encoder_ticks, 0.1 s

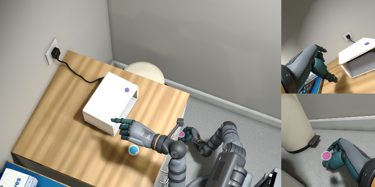R joints 14 50 -90 69 147 63 35, 329 -406 68, 74 6 -67, 8 -100 -1, 23, tips 15 20 124, 15 71 125, 6 45 63, -10 42 56, -22 42 51. L joints 145 -3 -57 33 52 -84 29, 490 15 985, 68 -3 -73, -73 5 -68, 71, tips 15 12 123, 15 -105 124, 6 -44 74, -10 -40 66, -21 -39 60. Torso joints 173. Camera 228 535 2461, 16 -41 -90, -93 -38 1
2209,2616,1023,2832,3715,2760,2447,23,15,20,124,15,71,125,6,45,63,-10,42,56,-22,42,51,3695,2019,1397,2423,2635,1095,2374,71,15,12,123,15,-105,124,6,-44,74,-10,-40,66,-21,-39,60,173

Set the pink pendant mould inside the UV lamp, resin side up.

2208,2630,1025,2853,3715,2765,2443,8,16,29,123,17,61,123,6,45,63,-10,42,57,-22,42,51,3695,2019,1397,2423,2635,1095,2374,72,15,12,123,15,-105,124,6,-44,74,-10,-40,65,-21,-39,59,173
